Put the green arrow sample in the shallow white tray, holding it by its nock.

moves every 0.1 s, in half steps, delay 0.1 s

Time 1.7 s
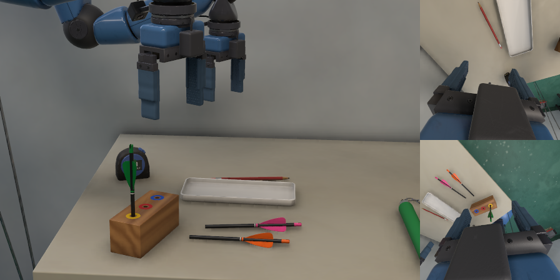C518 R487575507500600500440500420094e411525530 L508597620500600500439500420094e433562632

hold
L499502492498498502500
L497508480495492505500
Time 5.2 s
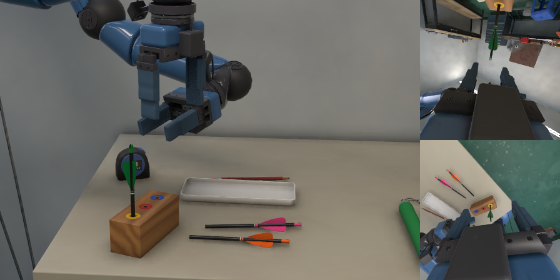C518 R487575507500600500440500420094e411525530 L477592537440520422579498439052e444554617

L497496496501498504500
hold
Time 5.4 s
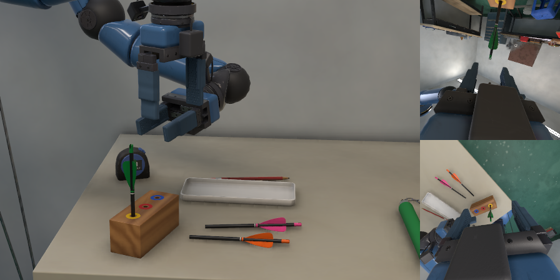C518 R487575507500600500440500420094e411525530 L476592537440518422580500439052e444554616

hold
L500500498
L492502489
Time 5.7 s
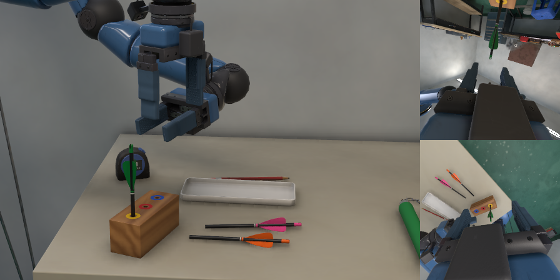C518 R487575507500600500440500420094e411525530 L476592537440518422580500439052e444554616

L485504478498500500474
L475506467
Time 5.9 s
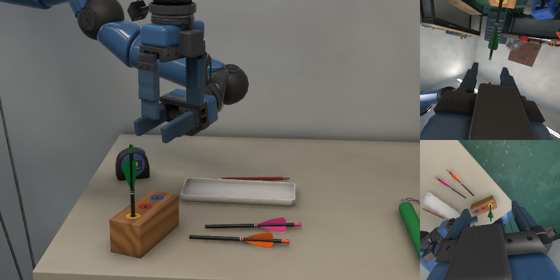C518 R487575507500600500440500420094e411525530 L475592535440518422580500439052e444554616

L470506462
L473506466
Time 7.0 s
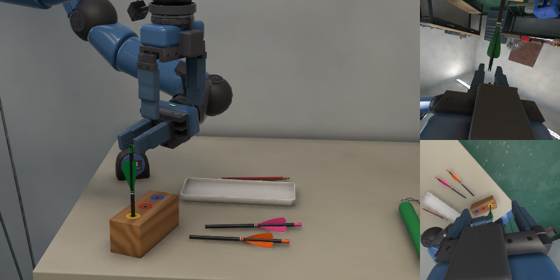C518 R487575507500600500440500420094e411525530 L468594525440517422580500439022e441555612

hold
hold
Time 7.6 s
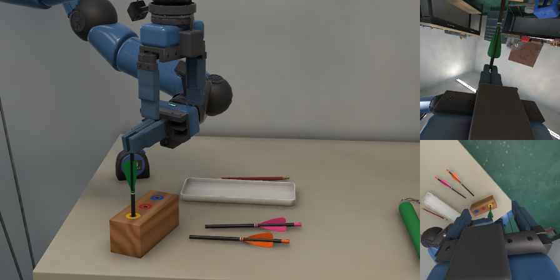C518 R487575507500600500440500420094e411525530 L468594525440517422580500439006e441555612

L498466502
L498456500
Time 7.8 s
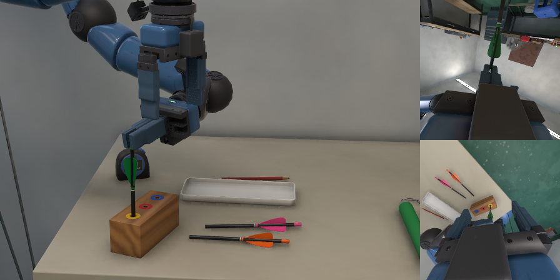C518 R487575507500600500440500420094e411525530 L468592525440517422580500439006e440555613

L500446500
L500444500500500500500
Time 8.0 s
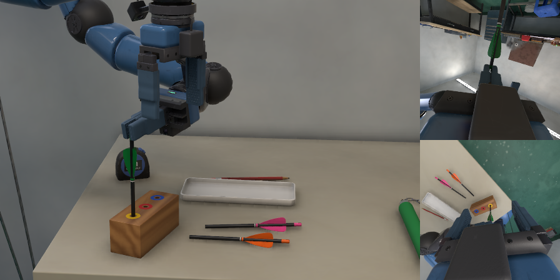C518 R487575507500600500440500420094e411525530 L468587525440517422580500440006e438556614

L501448504501500494500
L503458508504500485500
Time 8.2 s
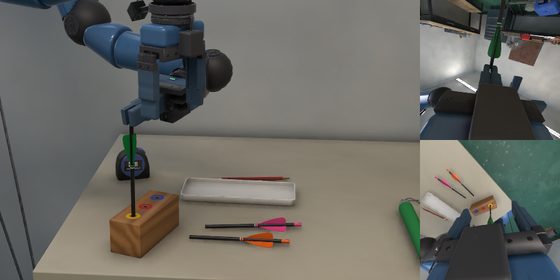C518 R487575507500600500440500420094e411525530 L468581525441518421580500440006e437557615

L506478513507500477500
L509496519510502468500
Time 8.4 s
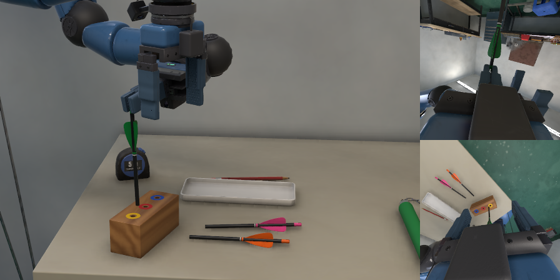C518 R487575507500600500440500420094e411525530 L468576526442522422580496440006e435558616

L510504525511504466500
L513508531511504466500
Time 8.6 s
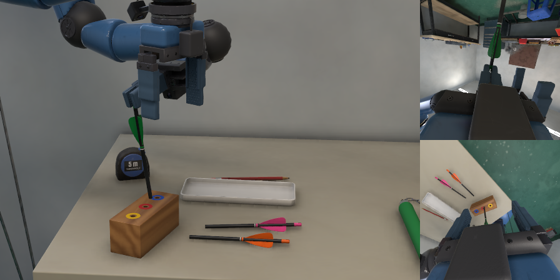C518 R487575507500600500440500420094e411525530 L469576528445532423579489439006e434559617

L515512534511506466500
L516516538511508466500
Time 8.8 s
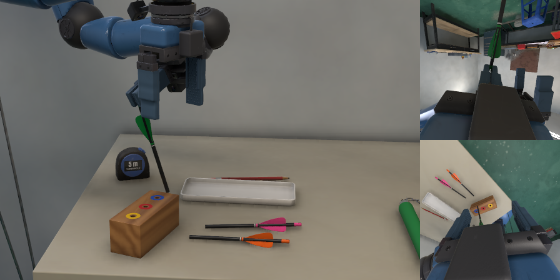C518 R487575507500600500440500420094e411525530 L470577531448542425576482437006e433559618

L518518542513508466500
L518520544513508466500
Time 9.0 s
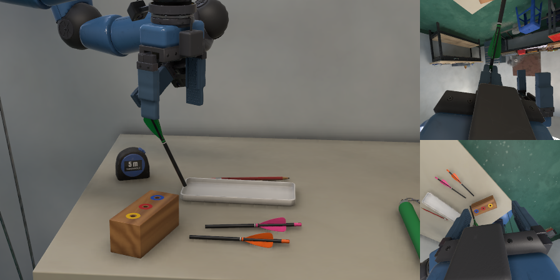C518 R487575507500600500440500420094e411525530 L472579535452552429571475434006e433560619

L519524548514510468500
L519528550514512470500
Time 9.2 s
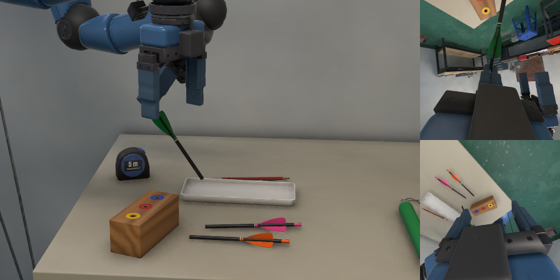C518 R487575507500600500440500420094e411525530 L474581540458561433565469431006e432560620

L522530551516512469500
L522532553516514469500
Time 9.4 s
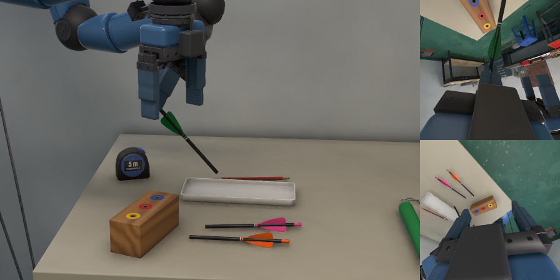C518 R487575507500600500440500420094e411525530 L476584545463569438559466427006e431561621

L522534555516514469500
L522536555518514469500
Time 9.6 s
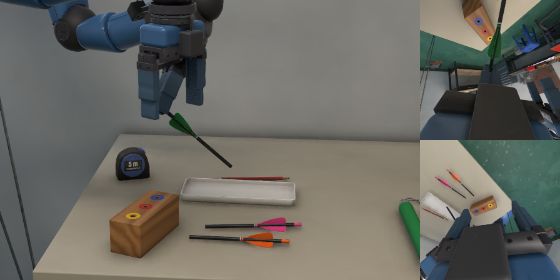C518 R487575507500600500440500420094e411525530 L479587551468577444550464422006e430561622

L522540555518516471500
L522542557518516473500
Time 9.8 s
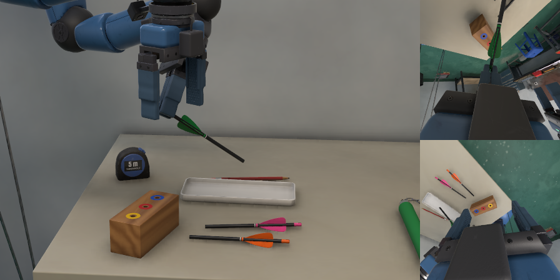C518 R487575507500600500440500420094e411525530 L481591558475583451542464417006e428562623

L522544555520516473500
L522546553520518473500
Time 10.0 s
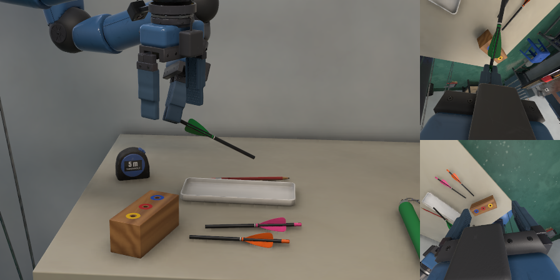C518 R487575507500600500440500420094e411525530 L484596564480589458533466412006e426563625

L522550551521518475500
L522550551521518477500
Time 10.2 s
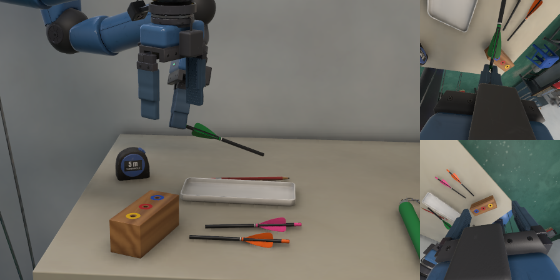C518 R487575507500600500440500420094e411525530 L486601570487593466523470408006e424564626

L519552550523520476500
L519554546523520476500
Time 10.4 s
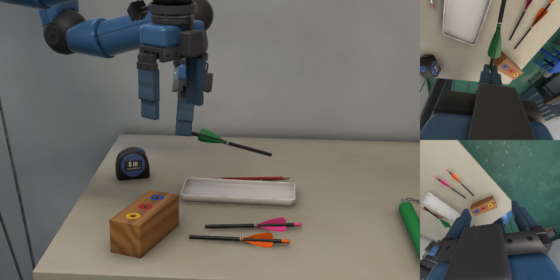C518 R487575507500600500440500420094e411525530 L489607576493596474514475404006e423564627

L518556542523520478500
L516556540523520480500
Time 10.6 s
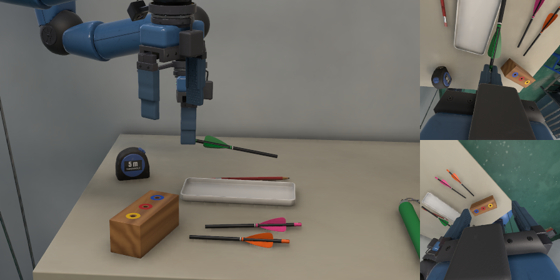C518 R487575507500600500440500420094e411525530 L491613581500599483505483402006e421565628

L513552532522516483500
L510548527516512488500
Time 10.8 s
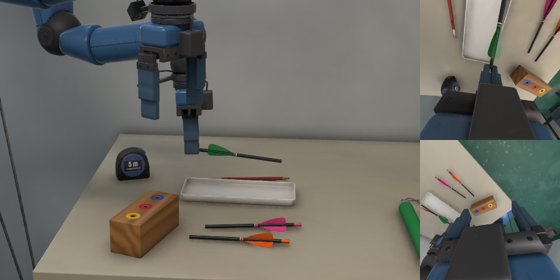C518 R487575507500600500440500420094e411525530 L493620585506599492496492400006e419565628

L507542519509508493500
L504536514
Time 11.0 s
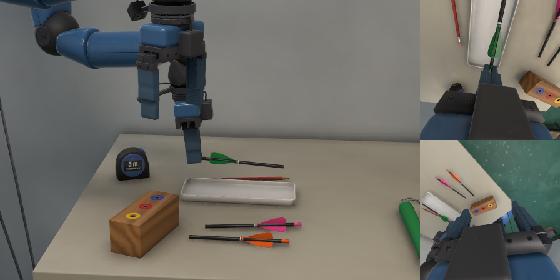C518 R487575507500600500440500420094e411525530 L494625588511599498491499400006e418565629

L503528510
L503518506
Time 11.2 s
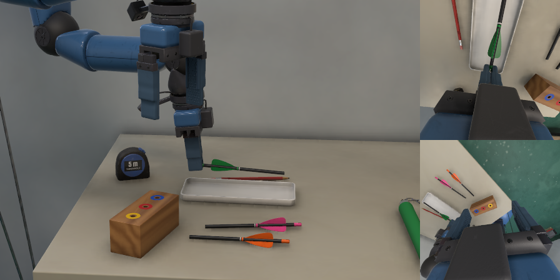C518 R487575507500600500440500420094e411525530 L495629590512599499489501401006e418565629

hold
hold
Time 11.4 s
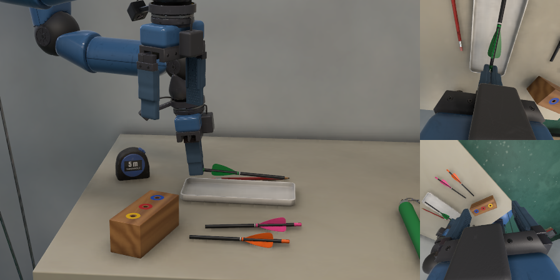C518 R487575507500600500440500420094e411525530 L495632590512599499490500401006e418565629

hold
hold
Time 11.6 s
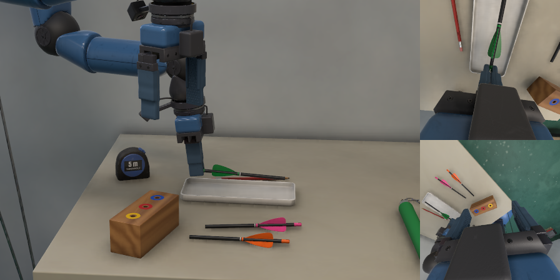C518 R487575507500600500440500420094e411525530 L495632590512599499490500401006e418565629

L498512502
L499524504
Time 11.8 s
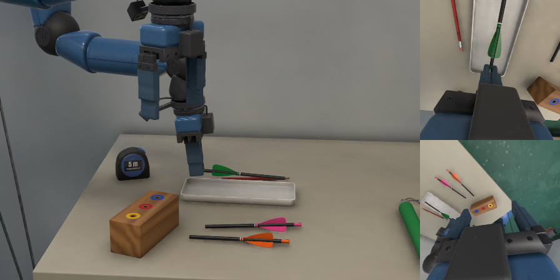C518 R487575507500600500440500420094e411525530 L495632590512599499490500401006e418565629

L500530502
L500532500
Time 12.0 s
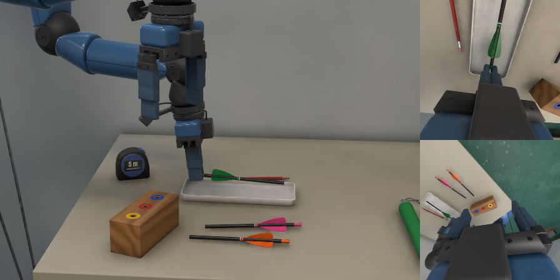C518 R487575507500600500440500420094e411525530 L495635591512599499490500401006e418565629

L500524500
L498514500
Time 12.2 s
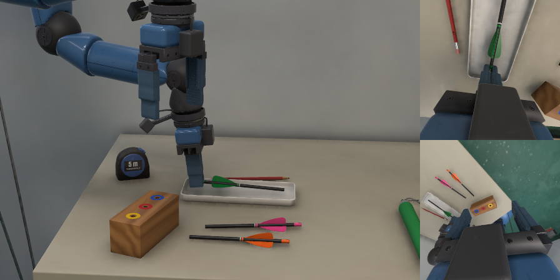C518 R487575507500600500440500420094e411525530 L495639591512599499490500401006e419565629

L498506500
hold
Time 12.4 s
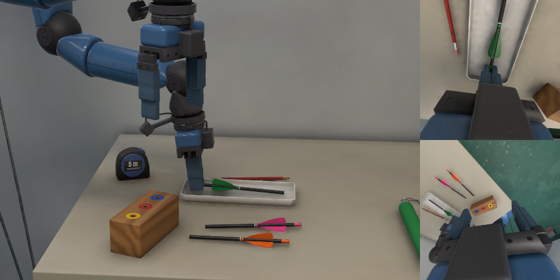C518 R487575507500600500440500420094e411525530 L495640591512599499490500401006e419565629

hold
hold
L500500500500500500522
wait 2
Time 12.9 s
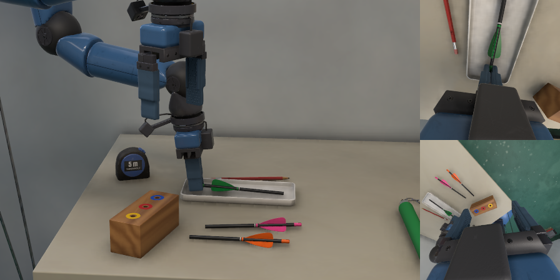C518 R487575507500600500440500420094e411525530 L495640591512599499490500401006e419565629

hold
hold
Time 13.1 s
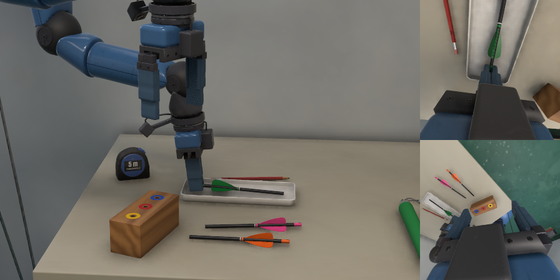C518 R487575507500600500440500420094e411525530 L495640591512599499490500401011e419565629

hold
L500496500
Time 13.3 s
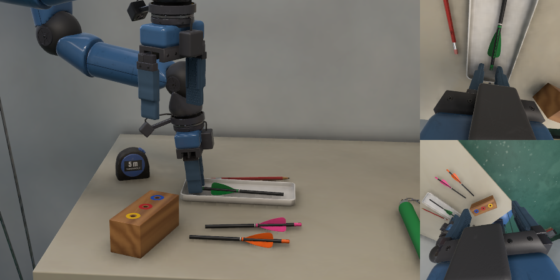C518 R487575507500600500440500420094e411525530 L495640591512599499490500401028e419565629

L500484500
L498470500500500500540
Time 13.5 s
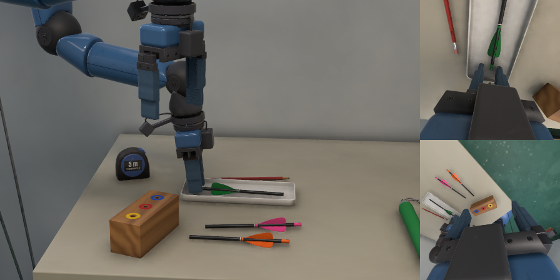C518 R487575507500600500440500420094e411525530 L495639591512599499490500401028e419565629

L496448501500500500540
L494428501500500500540
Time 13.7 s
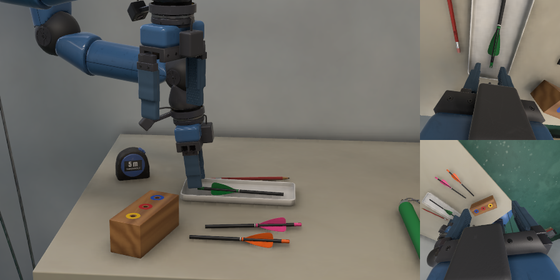C518 R487575507500600500440500420094e411525530 L495635591512599499490500401049e418565629

L494416501500500500538
L494414501
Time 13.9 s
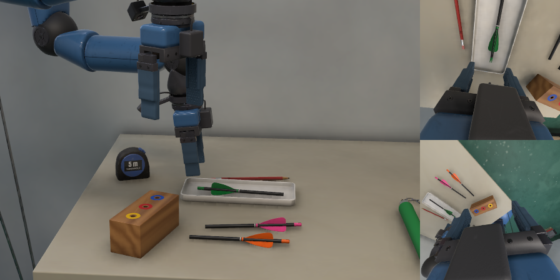C518 R487575507500600500440500420094e411525530 L494627591513599499490500401070e417566630

L496430501
L498450500
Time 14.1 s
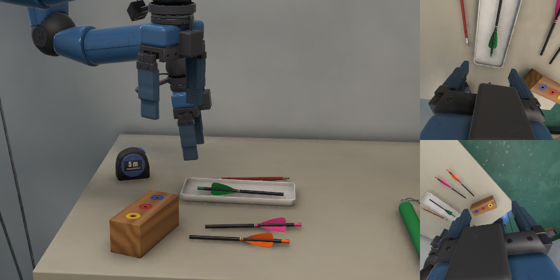C518 R487575507500600500440500420094e411525530 L493617591513599499490500401094e416566630

L498474500
L500490500
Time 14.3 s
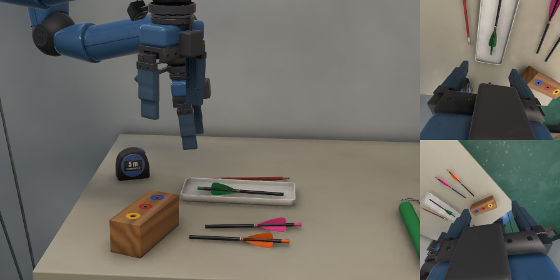C518 R487575507500600500440500420094e411525530 L493613591513599499490500401094e416566630

hold
hold
